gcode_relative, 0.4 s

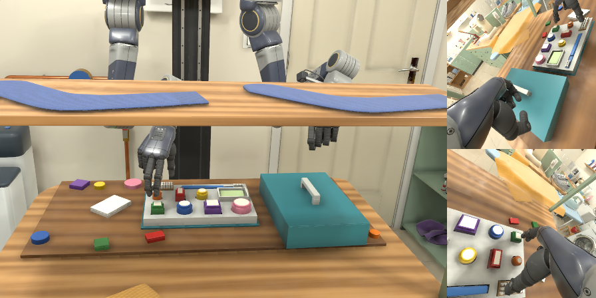R 493 -91 81, 0 1 -100, 92 -38 0, 96, tips 15 -12 123, 24 105 124, 6 106 125, -10 40 65, -21 40 59. L 455 310 151, 0 0 -100, -82 58 0, 11, tips 18 -28 107, 17 -66 108, 6 -44 74, -10 -40 66, -21 -39 60. Base. Camera 1468 -67 541, -93 12 -35, 11 99 4

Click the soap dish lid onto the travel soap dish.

T1 G91 G1 X-1.1 Y-88.3 Z-8.5 A0.0 B0.0 C-10.5 S96.0
T1 M100 (ring) 0.0 1.0 0.5
T1 M100 (little) -0.4 -1.0 0.8
T2 G91 G1 X0.0 Y-0.3 Z0.1 A0.0 B0.0 C0.0 S11.7
